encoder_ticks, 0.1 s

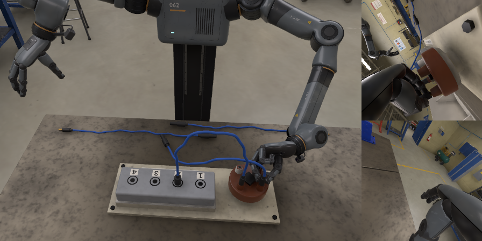R joints 74 99 -57 99 -107 85 -116, 550 -410 328, 0 -1 -100, 71 -71 0, 96, tips 17 -13 122, 29 106 123, 6 107 125, -18 107 121. L joints 50 73 -85 85 37 44 -45, 673 258 130, 94 -31 -15, 30 95 -6, 8, tips 15 -32 123, 24 -56 125, 6 -58 124, -14 -43 56. Torso joints 644. Base. Camera 1186 77 856, -70 -8 -71, -11 99 0
2888,3170,1395,3177,833,3018,728,96,17,-13,122,29,106,123,6,107,125,-18,107,121,2613,2881,1078,3011,2474,2552,1532,8,15,-32,123,24,-56,125,6,-58,124,-14,-43,56,644,0,0,2048

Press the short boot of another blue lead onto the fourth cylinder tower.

2890,3160,1394,3168,829,3022,726,96,17,-13,122,29,106,124,6,107,125,-18,107,121,2609,2861,1069,2985,2472,2557,1537,0,23,-69,105,22,-34,114,6,-40,114,-14,-43,56,643,0,0,2048
